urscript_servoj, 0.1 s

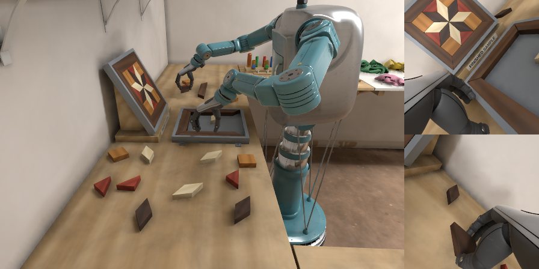R joints 55 55 -59 99 40 -62 48, 561 -311 62, 0 0 -100, 100 -5 0, 35, tips 15 20 124, 21 70 126, 4 70 125. L joints 65 66 -84 133 31 -63 66, 419 221 70, 0 0 -100, -98 22 0, 52, tips 15 -13 124, 21 -80 125, 4 -80 125. Torso joints 298. Base. Camera 390 1122 519, 5 -88 -47, -100 -5 0
servoj([0.9634, 0.9536, -1.0281, 1.7312, 0.6919, -1.0739, 0.8396]) # right
rq_move(161) # right
set_thumb([0.015, 0.020, 0.124]) # right
set_index([0.021, 0.070, 0.126]) # right
set_middle([0.004, 0.070, 0.125]) # right
servoj([1.1330, 1.1478, -1.4629, 2.3171, 0.5325, -1.1005, 1.1500]) # left
rq_move(117) # left
set_thumb([0.015, -0.013, 0.124]) # left
set_index([0.021, -0.080, 0.125]) # left
set_middle([0.004, -0.080, 0.125]) # left
set_torso([0.298])
set_base([0.000, 0.000, 0.0000])

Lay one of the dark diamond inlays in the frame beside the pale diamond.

servoj([0.9633, 0.9302, -1.0402, 1.8426, 0.6864, -1.1207, 0.8247]) # right
rq_move(200) # right
set_thumb([0.016, 0.033, 0.122]) # right
set_index([0.021, 0.061, 0.124]) # right
set_middle([0.004, 0.065, 0.124]) # right
servoj([1.1437, 1.3138, -1.4566, 2.2371, 0.6735, -0.8657, 0.9248]) # left
